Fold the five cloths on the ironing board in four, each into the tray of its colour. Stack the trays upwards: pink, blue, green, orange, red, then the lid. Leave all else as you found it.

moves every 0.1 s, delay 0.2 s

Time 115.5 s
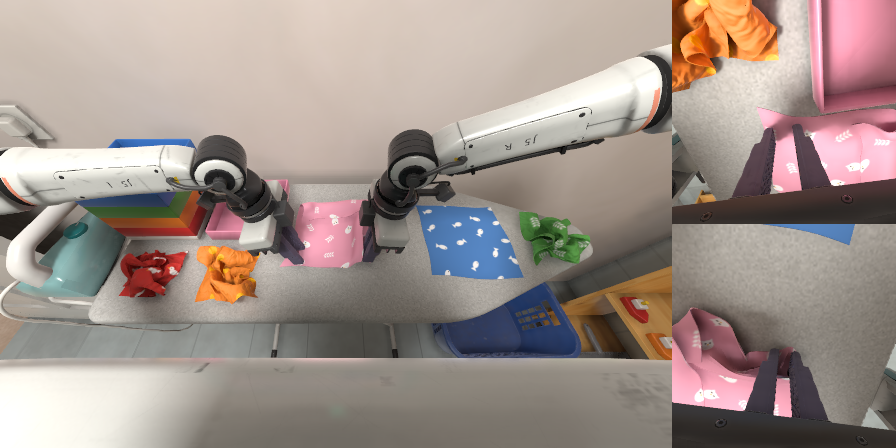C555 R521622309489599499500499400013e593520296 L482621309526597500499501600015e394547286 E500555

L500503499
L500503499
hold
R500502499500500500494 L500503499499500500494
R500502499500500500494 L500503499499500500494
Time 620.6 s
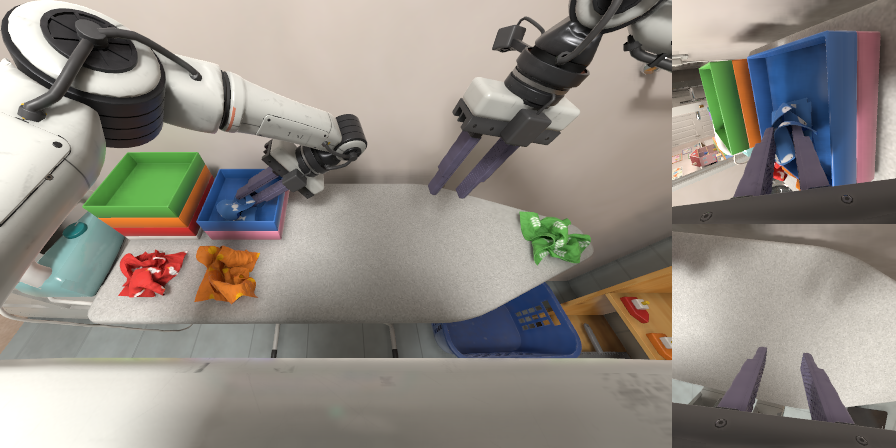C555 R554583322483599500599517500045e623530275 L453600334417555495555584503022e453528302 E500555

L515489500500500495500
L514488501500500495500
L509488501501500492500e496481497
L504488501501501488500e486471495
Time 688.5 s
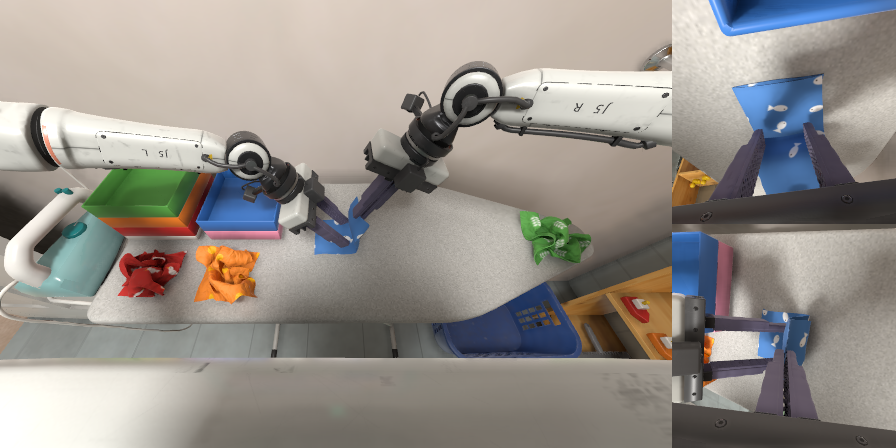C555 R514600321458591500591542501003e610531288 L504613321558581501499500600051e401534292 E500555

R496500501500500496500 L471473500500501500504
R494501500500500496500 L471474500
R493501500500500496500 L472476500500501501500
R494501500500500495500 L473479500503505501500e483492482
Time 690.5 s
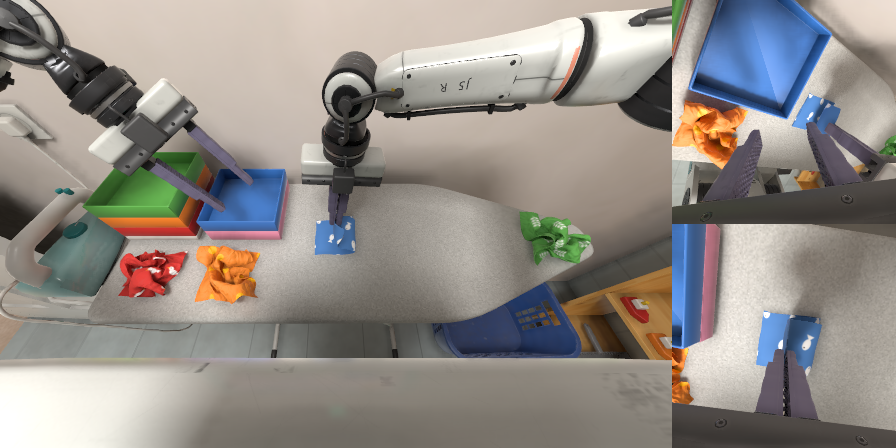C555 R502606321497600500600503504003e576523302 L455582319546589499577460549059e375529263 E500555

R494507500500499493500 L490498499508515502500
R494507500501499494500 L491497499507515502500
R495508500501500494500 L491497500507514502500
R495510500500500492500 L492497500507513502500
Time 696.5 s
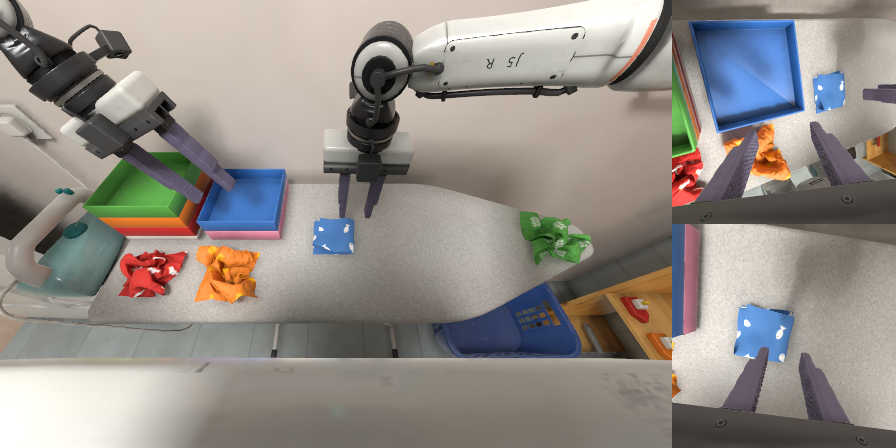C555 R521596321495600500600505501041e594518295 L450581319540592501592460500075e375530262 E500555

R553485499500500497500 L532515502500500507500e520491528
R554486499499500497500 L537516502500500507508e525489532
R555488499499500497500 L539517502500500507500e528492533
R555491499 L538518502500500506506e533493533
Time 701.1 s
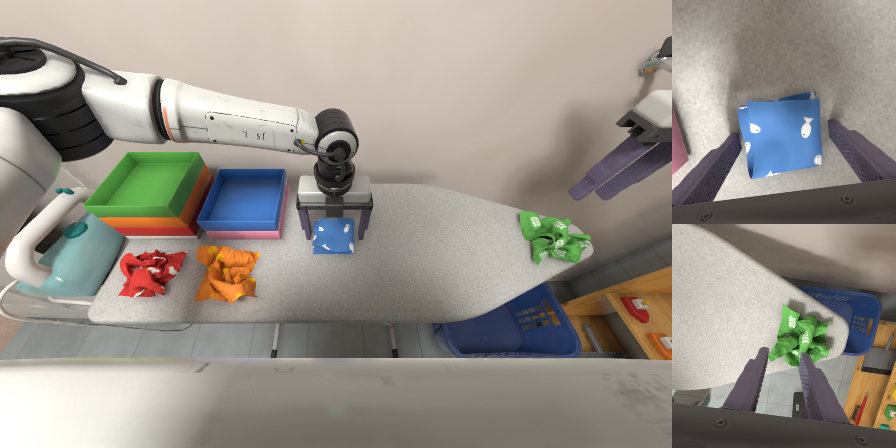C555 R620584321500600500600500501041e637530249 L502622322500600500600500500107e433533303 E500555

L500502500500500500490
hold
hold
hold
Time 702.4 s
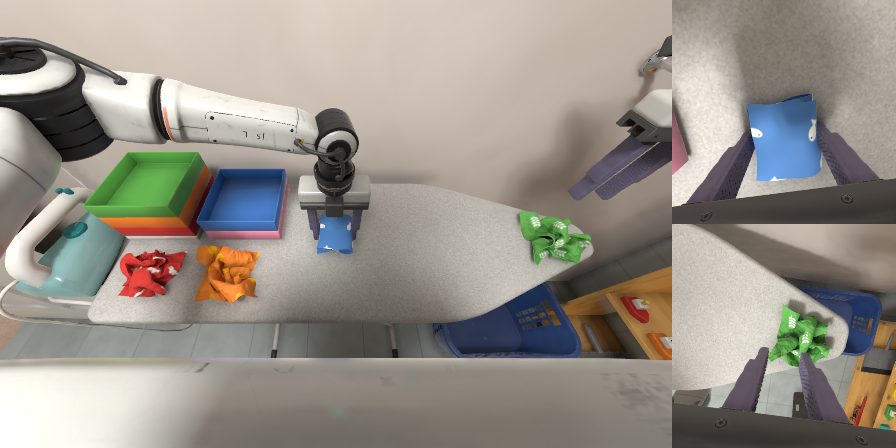C555 R620584321500600500600500501041e637530249 L502622322500600500600500500078e433533303 E500555

hold
L500503500
hold
L499503500500500500490
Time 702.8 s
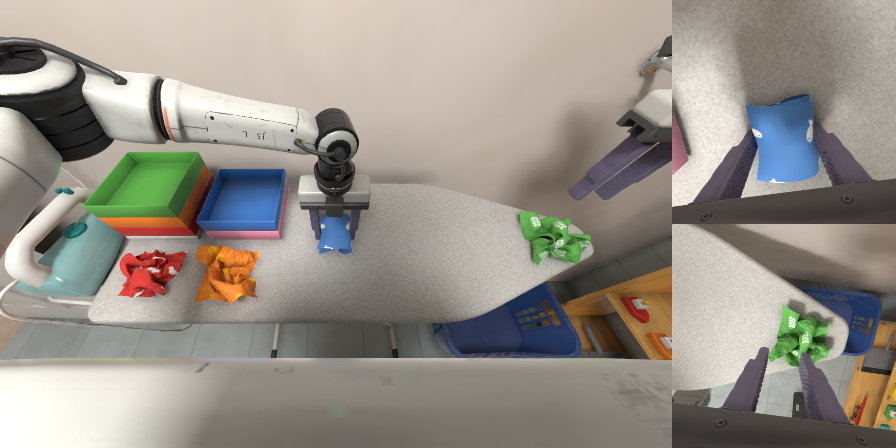C555 R620584321500600500600500501041e637530249 L502622322500600500600500500071e433533303 E500555

L499503500500500500490
hold
hold
L500502500
hold
L500502500500500500503
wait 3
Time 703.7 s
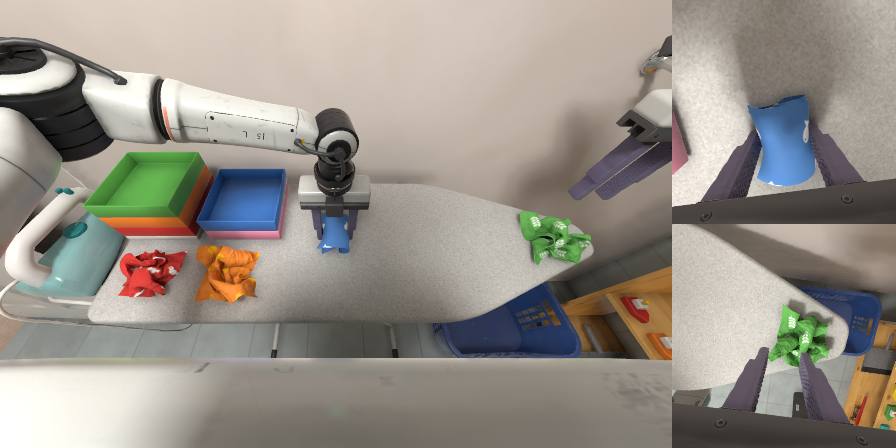C555 R620584321500600500600500501041e637530249 L502622322500600500600500500061e433533303 E500555

hold
L499502500500500500497
hold
hold
L499502500500500500492
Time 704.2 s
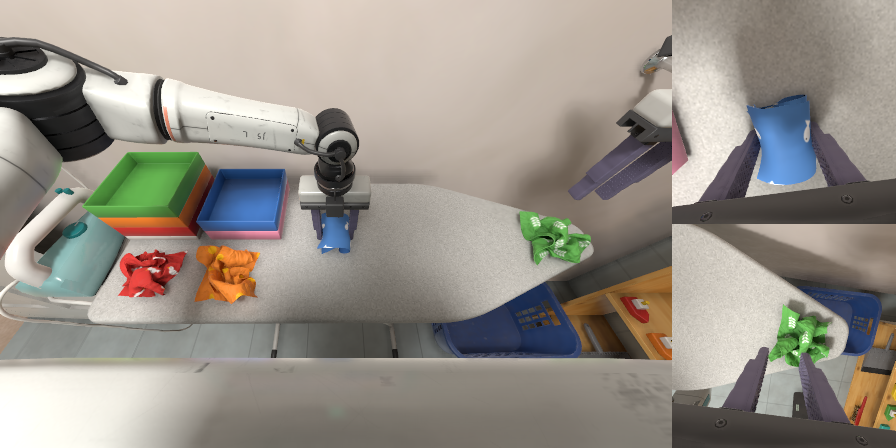C555 R620584321500600500600500501041e637530249 L502622322500600500600500500064e433533303 E500555

hold
hold
L500503500
L500503500500500500494
hold
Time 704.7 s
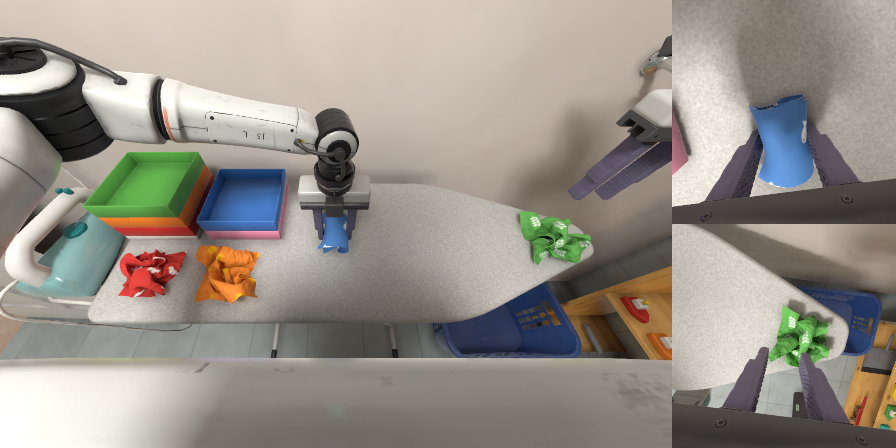C555 R620584321500600500600500501041e637530249 L502622322500600500600500500056e433533303 E500555

L500502500
hold
L499502500500500500493
hold
hold
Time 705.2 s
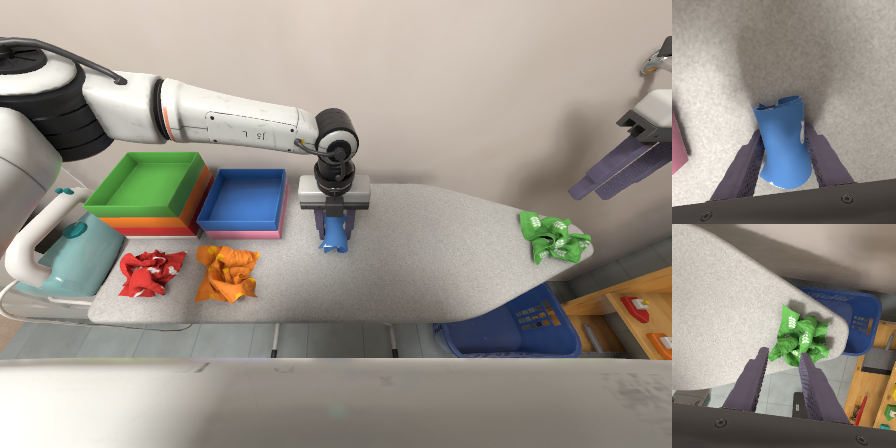C555 R620584321500600500600500501041e637530249 L502622322500600500600500500044e433533303 E500555

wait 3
L500497500
L500494500
L500492500
L500492500
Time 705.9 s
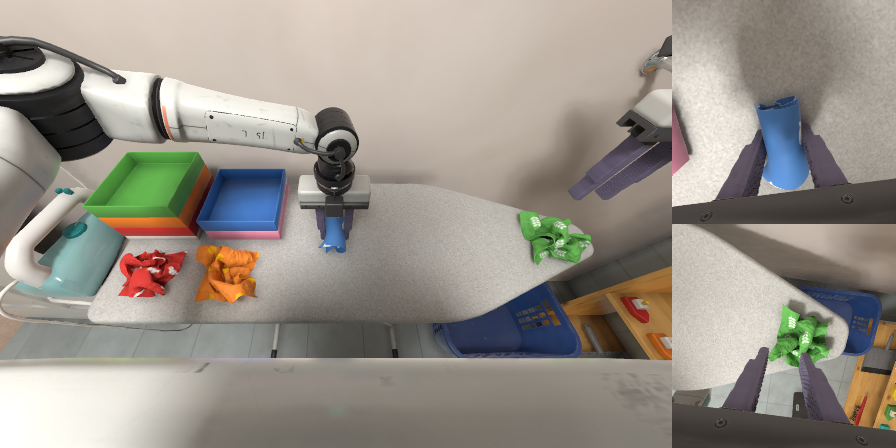C555 R620584321500600500600500501041e637530249 L502621322500600500600500500044e433533303 E500555

L500492500
L500492500
hold
hold
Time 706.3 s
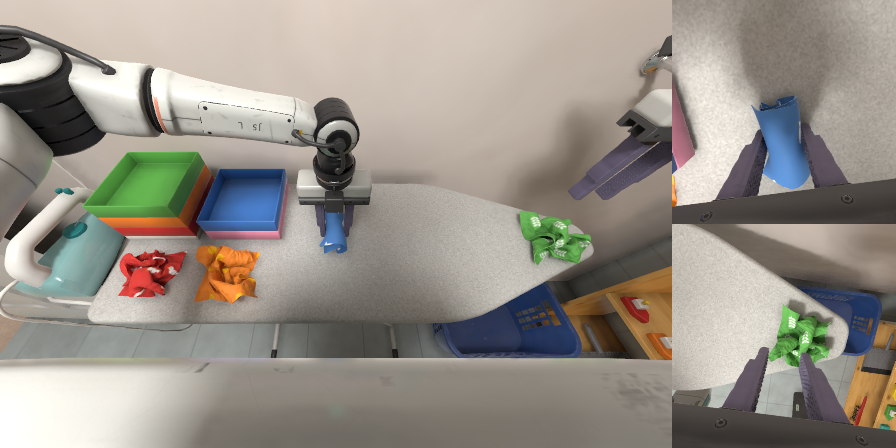C555 R620584321500600500600500501041e637530249 L502617322500600500600500500044e432531303 E500555

hold
L500500500
L500499500500500500497
L500493500500500500508
L499487500500500500505
L498484500
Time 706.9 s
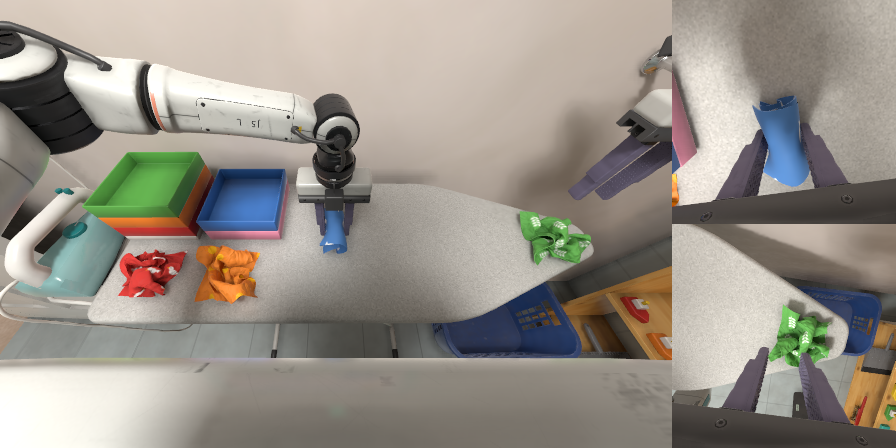C555 R620584321500600500600500501041e637530249 L502616322500600500600500500044e432530302 E500555

L498483501500500500504
L498483501
L496484501
L495484502
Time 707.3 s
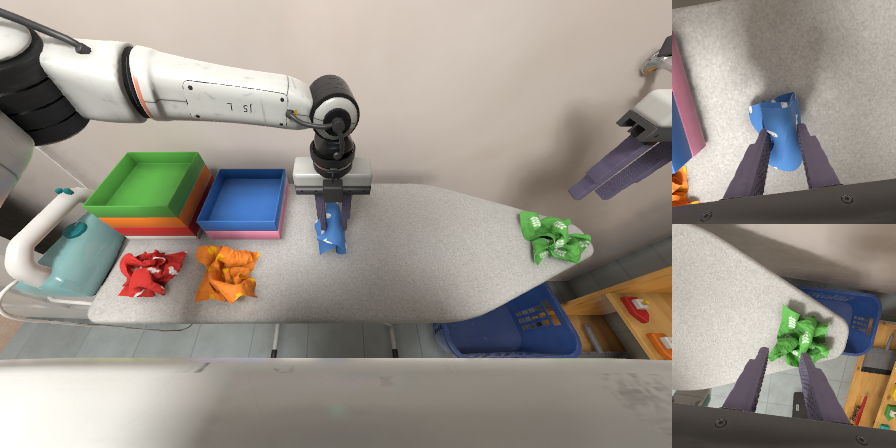C555 R620584321500600500600500501041e637530249 L501610322500600500600500500035e430527302 E500555

L494484503
L491484504
L488484505
L485484506
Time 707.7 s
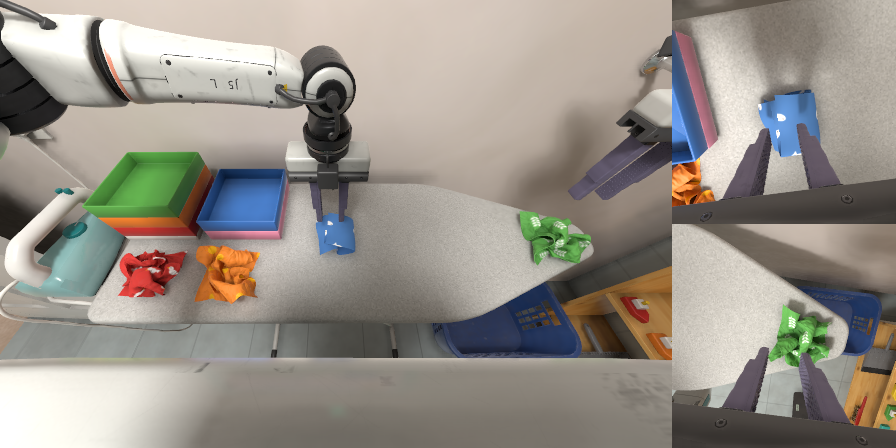C555 R620584321500600500600500501041e637530249 L498602324500600500600500500035e427523301 E500555

L483485506
L482488507
L482491507
L482494508
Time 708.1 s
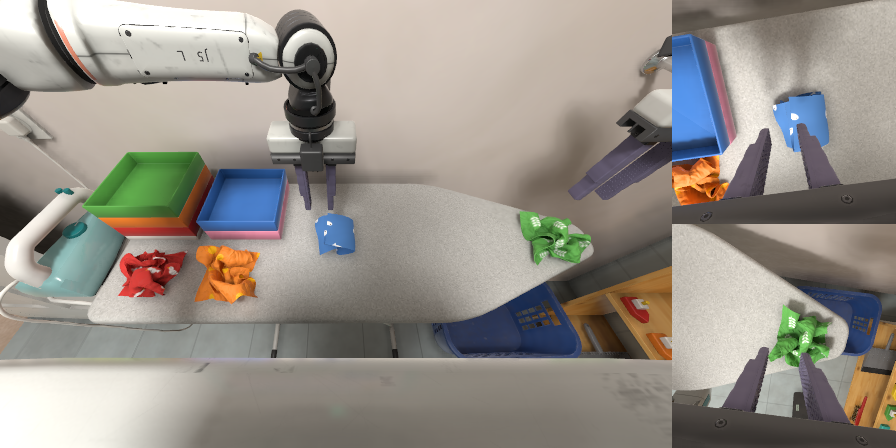C555 R620584321500600500600500501041e637530249 L491595326500600500600500500035e421521299 E500555

L481497507
L480498507e486497494
L480498508
L479498508
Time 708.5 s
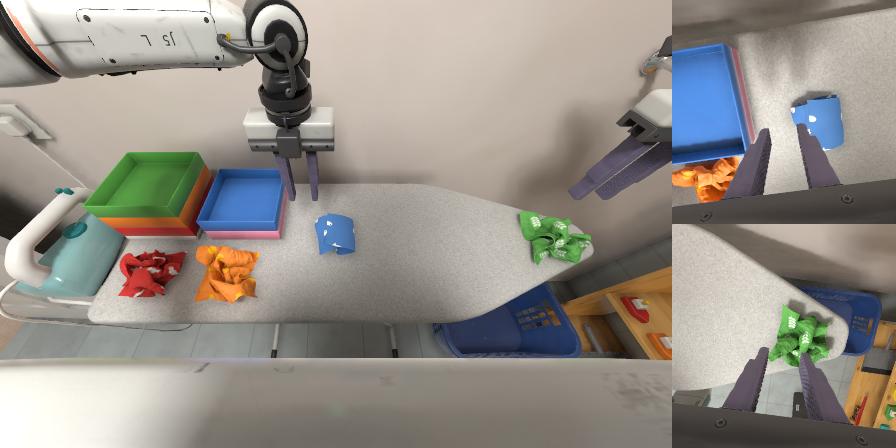C555 R620584321500600500600500501041e637530249 L483593329500600500600500500035e415520296 E500555

L478499508
L478500508
L479499507
L479499507
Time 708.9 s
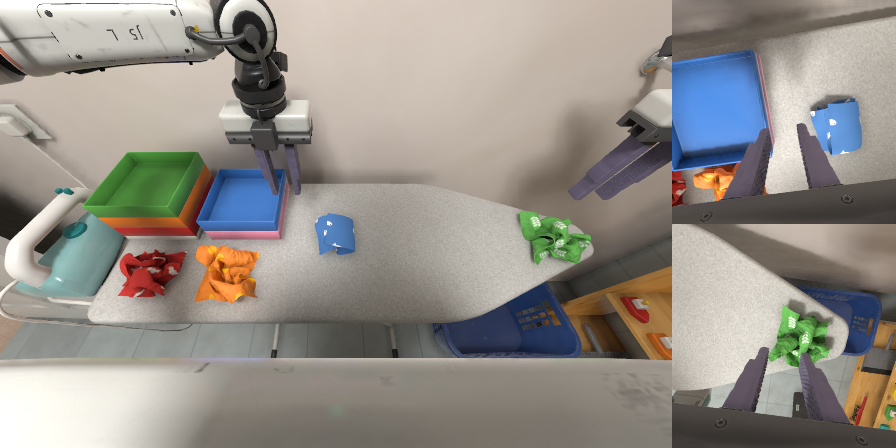C555 R620584321500600500600500501041e637530249 L473593333500600500600500500035e409521294 E500555

L478499507
L479500507
L480501506
L479503505
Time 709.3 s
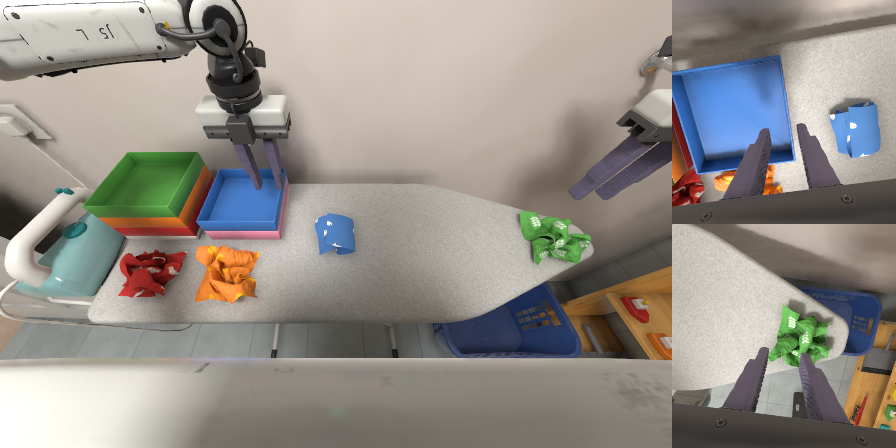C555 R620584321500600500600500501041e637530249 L464592336500600500600500500035e404522291 E500555

L478505505
L479507505
L481509504e491502494
L485510503
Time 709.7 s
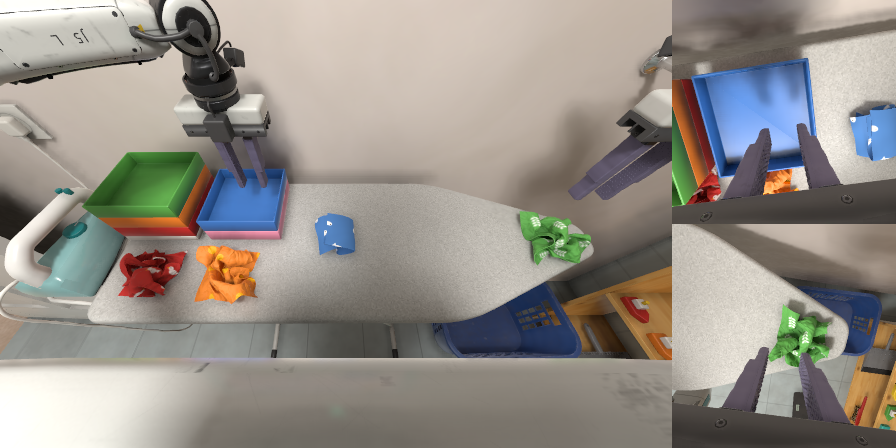C555 R620584321500600500600500501041e637530249 L455594338500600500600500500035e399524288 E500555

L490510503
L495512502
L497514501
L499515500
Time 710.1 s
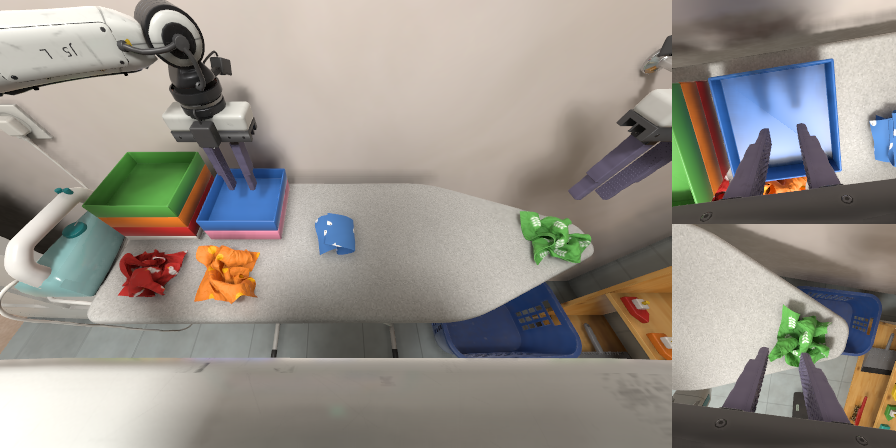C555 R620584321500600500600500501041e637530249 L450599339500600500600500500035e396525287 E500555

L499515501
L500510500
hold
hold
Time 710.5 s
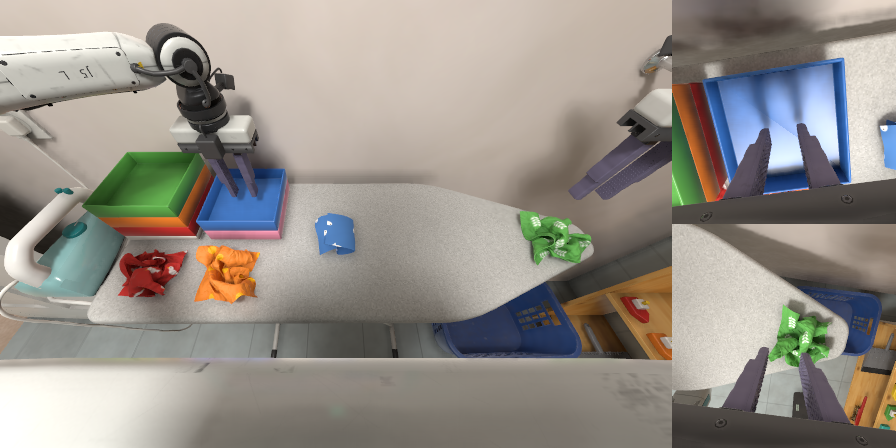C555 R620584321500600500600500501041e637530249 L449605339500600500600500500035e396528287 E500555

hold
L502484499500500500504
L505470498500500500512
L511474495
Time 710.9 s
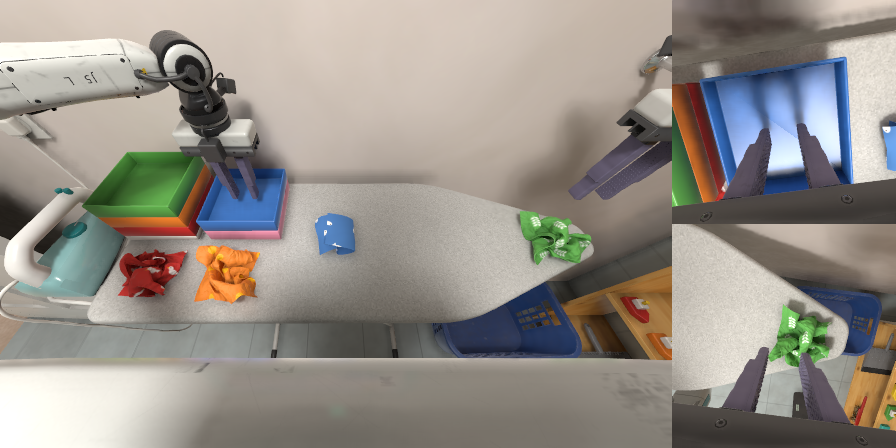C555 R620584321500600500600500501041e637530249 L450602339500600500600500500035e396527287 E500555

L518487492500500500523
L529494489
L538497487500500500512e519492511
L545498485e526491514
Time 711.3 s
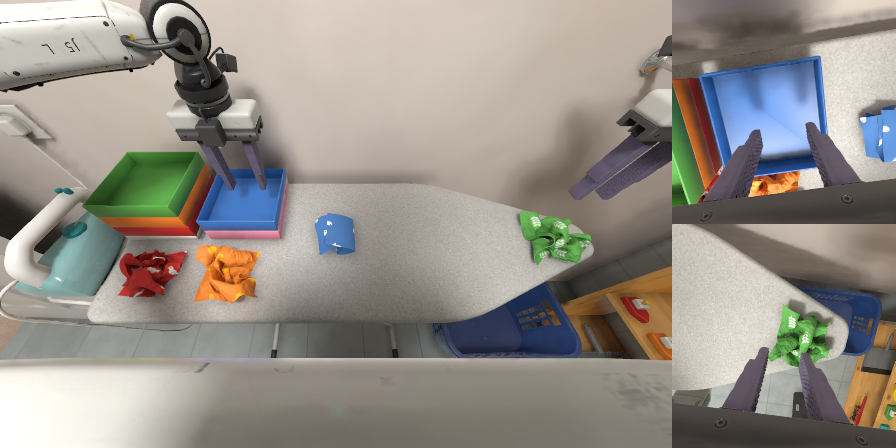C555 R620584321500600500600500501041e637530249 L460595335500600500600500500068e400523288 E500555

L548499484500500500513
L548502484
L546504485499500500513
L544507486
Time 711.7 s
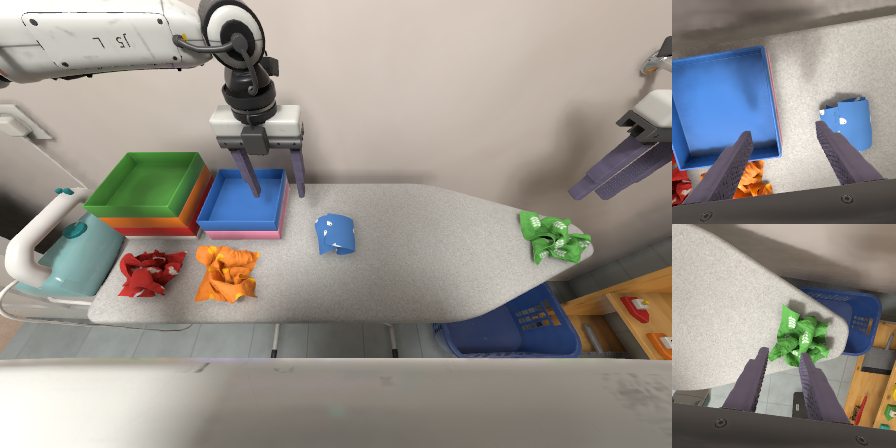C555 R620584321500600500600500501041e637530249 L481595328499600500600501500093e412521295 E500555

L541511488500500499509
L535514490
L528516492e522504506
L520522495
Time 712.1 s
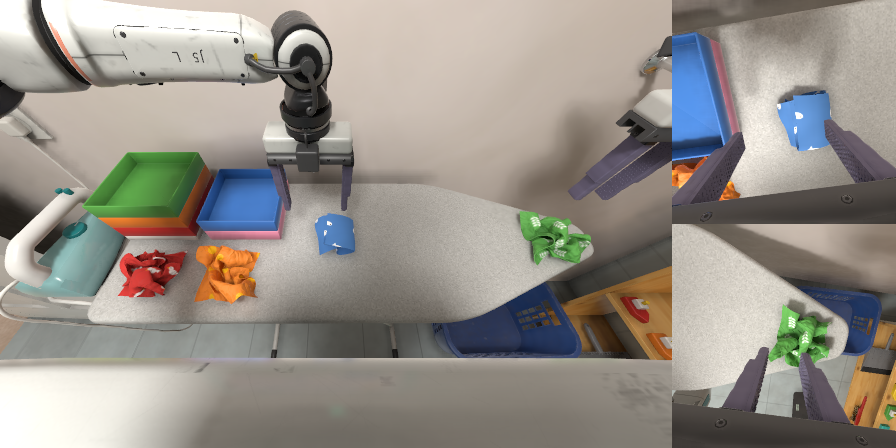C555 R620584321500600500600500501041e637530249 L498600323500600500600500500105e426523300 E500555

L514525497
L506518499
hold
L500500500
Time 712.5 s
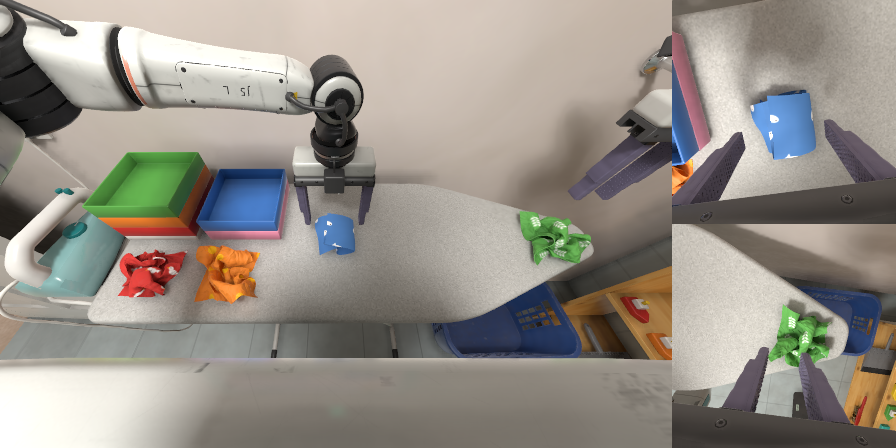C555 R620584321500600500600500501041e637530249 L502608322500600500600500500105e432526302 E500555

hold
L500499500500500499492
L497499499500500495500
L494500499500500491481
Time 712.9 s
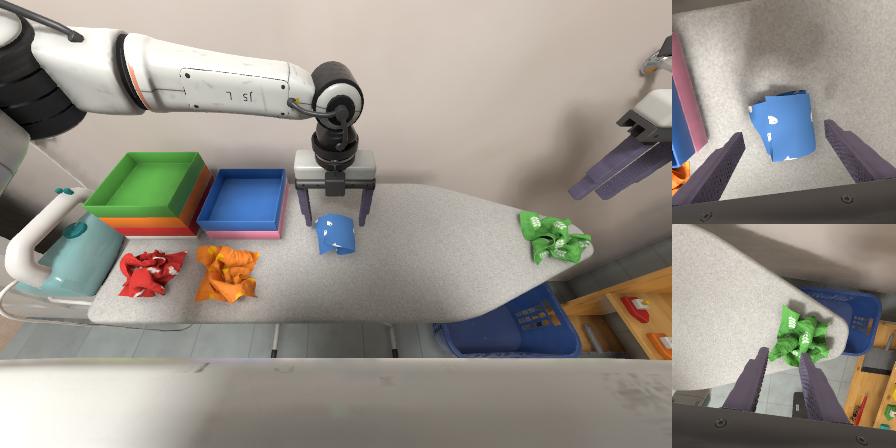C555 R620584321500600500600500501041e637530249 L502608322502600500600498500105e431526302 E500555

L493500498500500488500
L493500498500500487470
L494500498500500486500
L495499498500500485489
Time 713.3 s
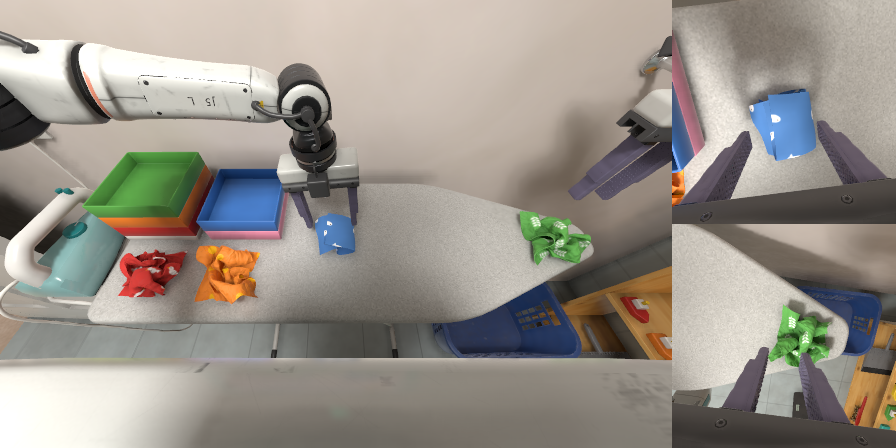C555 R620584321500600500600500501041e637530249 L499608321520598500598480500075e418529299 E500555

L496500498500500485500
L497503498500500485490
L498507497500500484500
L499511497500500485493
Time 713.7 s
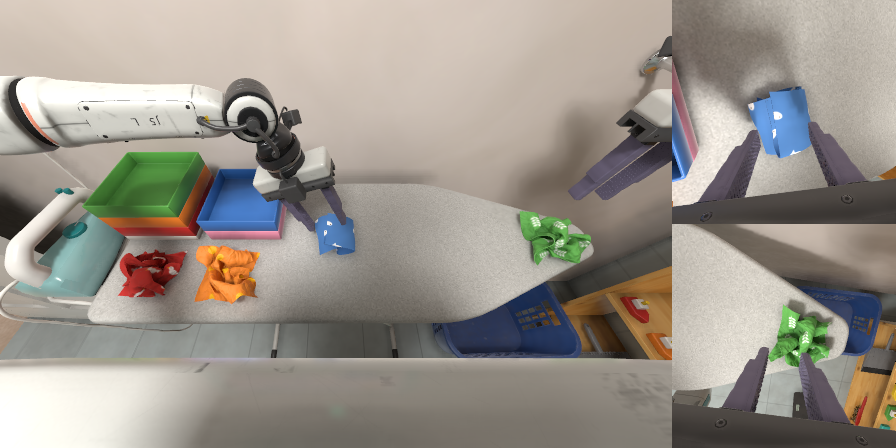C555 R620584321500600500600500501041e637530249 L498609321542591501591458500054e403536292 E500555

L500512499500500487500
L502511500500500490500
L505510500
L507509500499500498500
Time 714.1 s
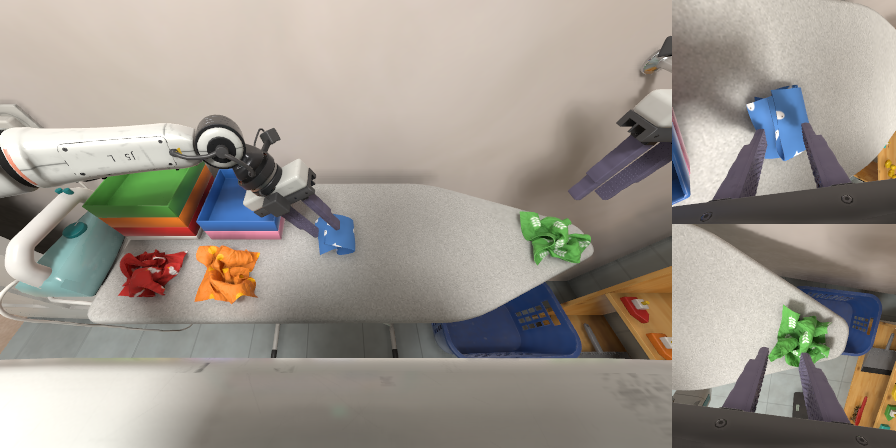C555 R620584321500600500600500501041e637530249 L498613320556583501583444500047e394545286 E500555

L505505499
hold
L500500500
hold
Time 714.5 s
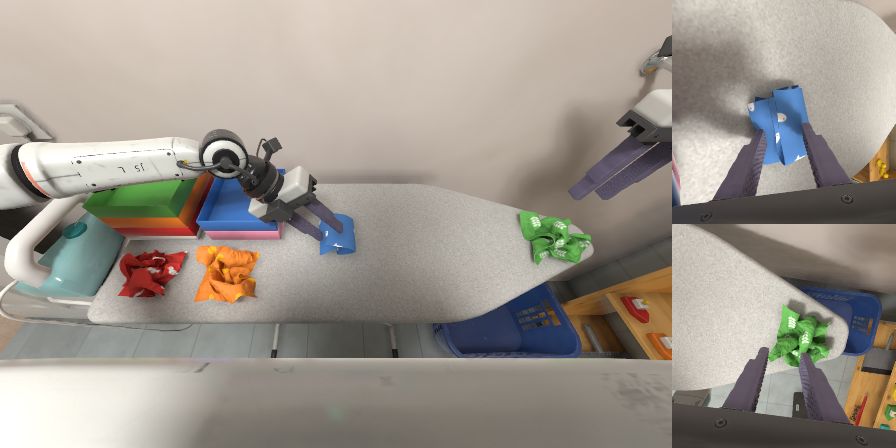C555 R620584321500600500600500501041e637530249 L500615320558582500582442501047e395547287 E500555

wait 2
L502500499
L505499500501500501500e504494504
L506499500
R500500500 L507498500500500500497
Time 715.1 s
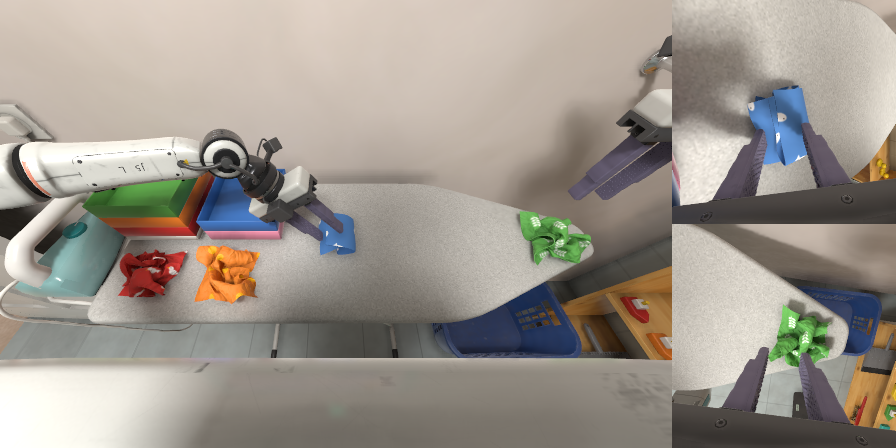C555 R620584321500600500600500501041e637530249 L501615320557582501582443500047e396546287 E500555

L506497500
L506496500500501500496
L506496500
L504497501
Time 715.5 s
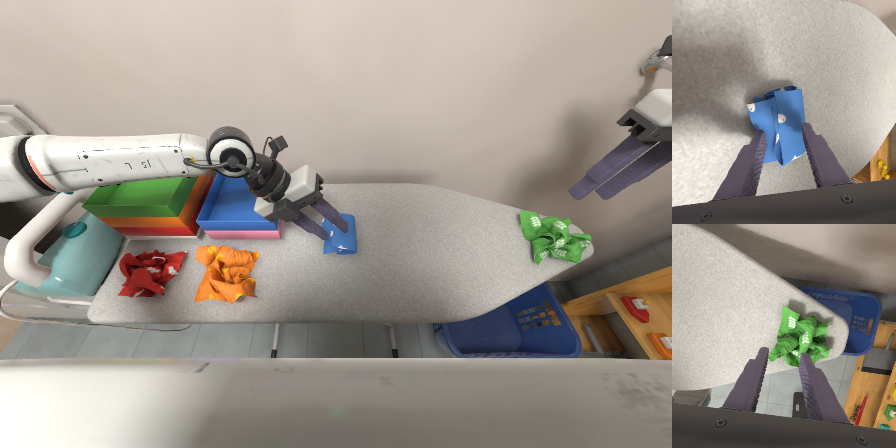C555 R620584321500600500600500501041e637530249 L504614320557582500582443500043e398545289 E500555

L502498501
hold
hold
hold
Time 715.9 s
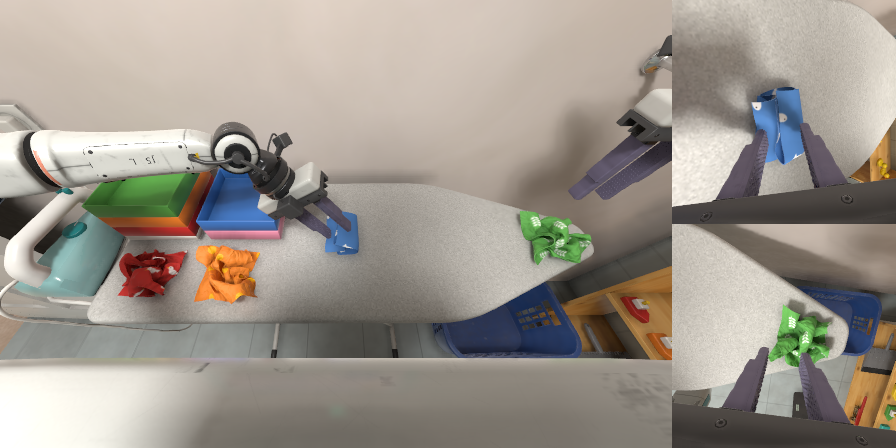C555 R620584321500600500600500501041e637530249 L505613320557582500582443499043e399545290 E500555

hold
L499500500500499500494
L498501500500499500486
L497501500
L497501500500500500478
L497501500
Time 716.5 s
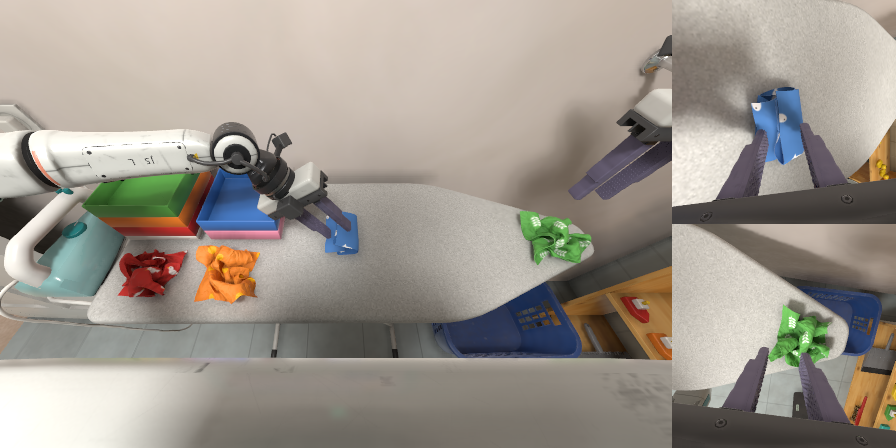C555 R620584321500600500600500501041e637530249 L504613320557582501582443500029e398545289 E500555

L497501499499500500494
hold
L498500500
hold
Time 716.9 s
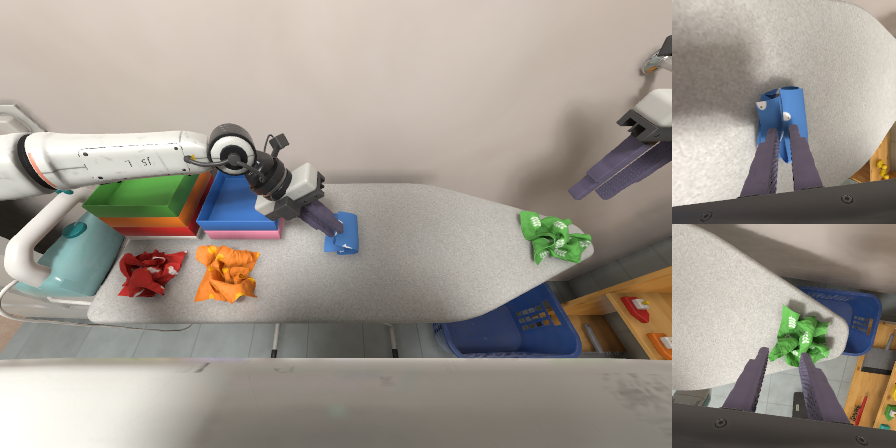C555 R620584321500600500600500501041e637530249 L503613320557582500582443501015e397545289 E500555

hold
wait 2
L503500500500500500511
L505501500501500500513
L506502500
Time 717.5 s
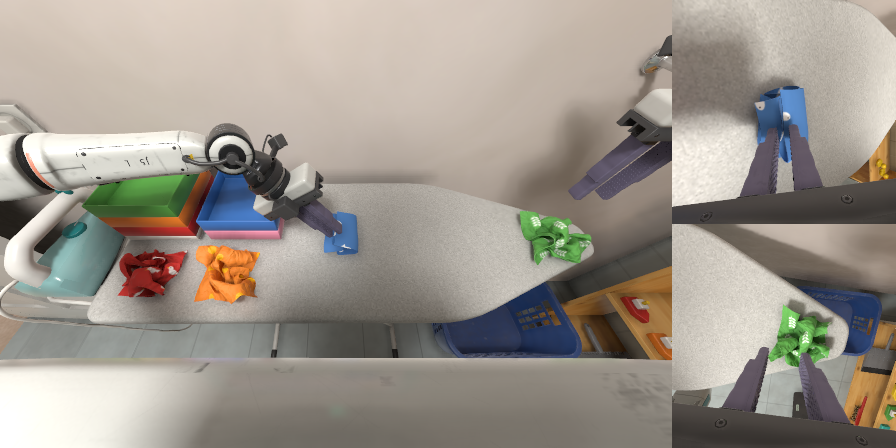C555 R620584321500600500600500501041e637530249 L503613320557582500582443501015e397545289 E500555

L505502500500500500500
L504504500
L503505500
L502504500
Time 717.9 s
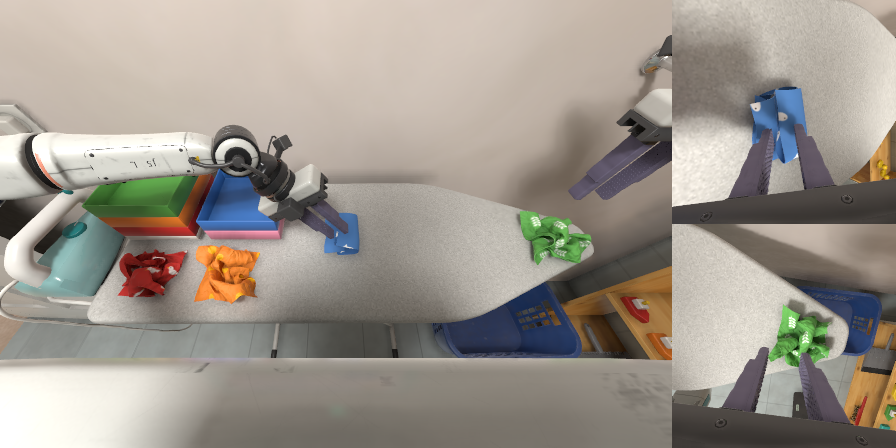C555 R620584321500600500600500501041e637530249 L505614320557582500582443500028e399546290 E500555

hold
hold
hold
L499496499
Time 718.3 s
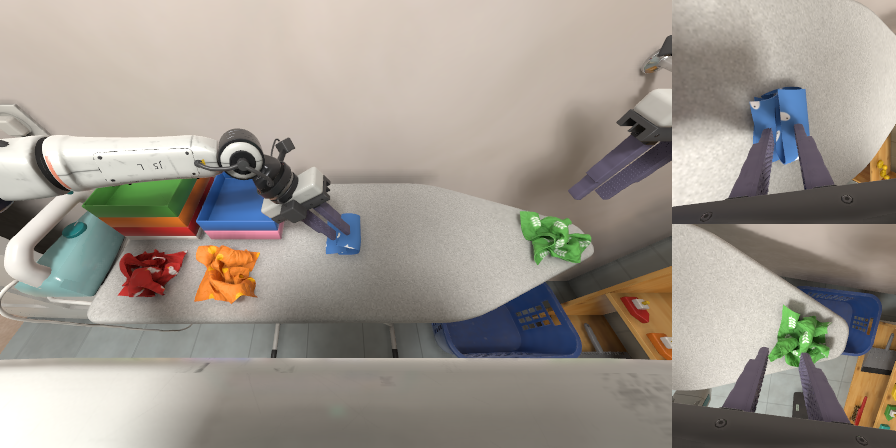C555 R620584321500600500600500501041e637530249 L506615320557582500582443500028e399546290 E500555

L497493498500500500503
L497494496
L498496493
L499498491
L500500490
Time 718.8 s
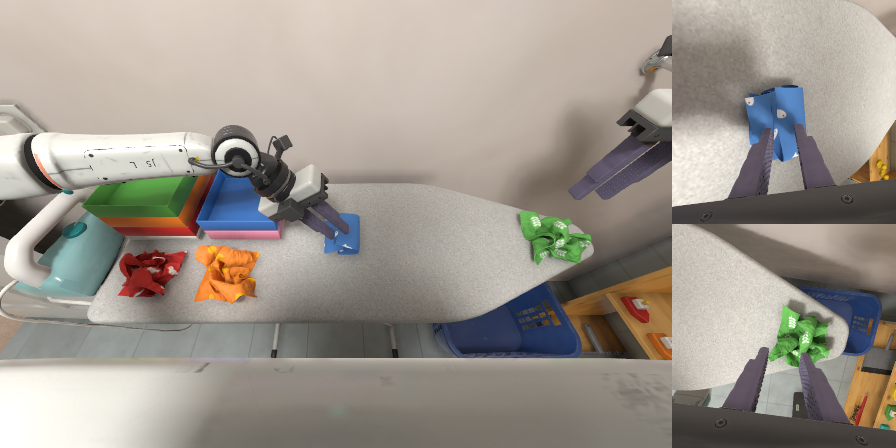C555 R620584321500600500600500501041e637530249 L505613318557582500582443500031e398545289 E500555

L502501490
L503501491
L504502494
L506503496
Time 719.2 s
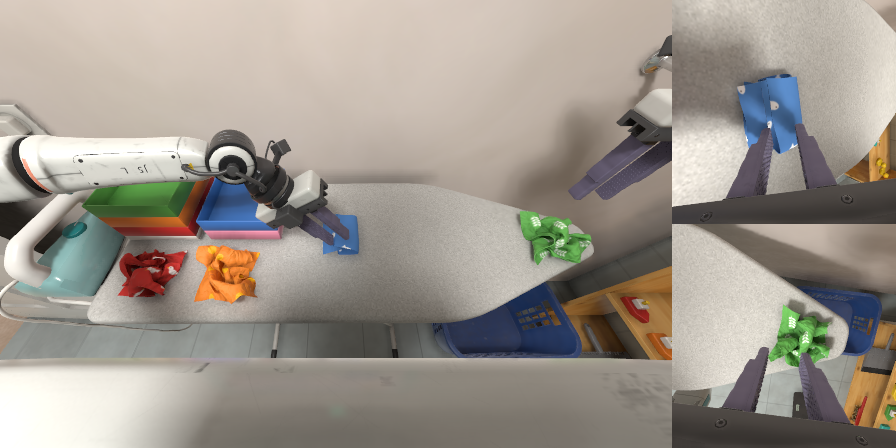C555 R620584321500600500600500501041e637530249 L505613314557582501582443500031e397545289 E500555

L505502497
hold
hold
hold
